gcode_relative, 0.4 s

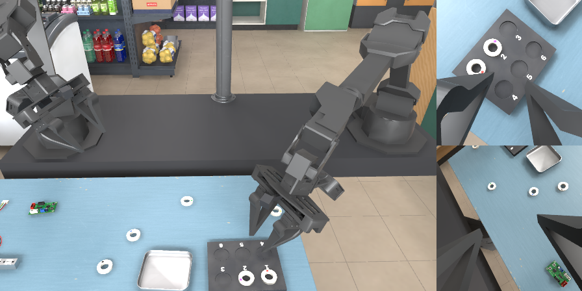R 342 -277 162, 15 54 -83, 94 -35 -6, 66. L 494 39 48, 19 -39 -90, -90 -43 0, 38. Camera 872 -45 488, -84 2 -55, 2 100 0

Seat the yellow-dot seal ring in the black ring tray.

T2 G91 G1 X-74.8 Y33.9 Z0.9 A1.9 B0.6 C-8.0 S38.0
